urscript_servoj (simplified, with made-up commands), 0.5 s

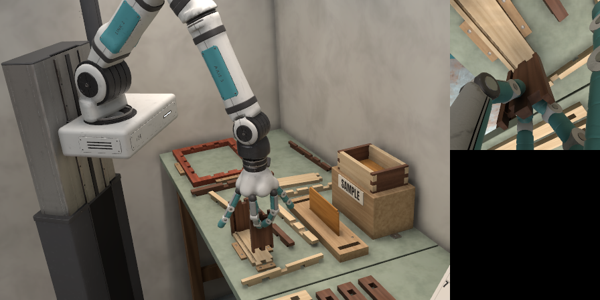R joints 10 36 121 1 22 42, 489 -76 125, 1 1 -100, 59 -81 0, 8, tips 0 -13 146, 96 -31 142, 7 9 146, -7 10 146, -95 -31 143. Torso joints 809. Camera 805 -1127 787, -32 86 -39, 95 31 -10
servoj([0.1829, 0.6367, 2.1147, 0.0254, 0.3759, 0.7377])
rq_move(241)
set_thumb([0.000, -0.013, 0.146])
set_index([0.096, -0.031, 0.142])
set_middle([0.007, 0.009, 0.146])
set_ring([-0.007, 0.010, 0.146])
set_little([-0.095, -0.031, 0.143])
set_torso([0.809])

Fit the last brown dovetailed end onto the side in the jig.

servoj([0.2162, 0.6985, 2.0760, 0.0124, 0.3503, 0.7171])
rq_move(255)
set_thumb([0.000, -0.001, 0.138])
set_middle([0.004, -0.001, 0.140])
set_ring([-0.004, 0.001, 0.141])
set_little([-0.100, -0.032, 0.140])
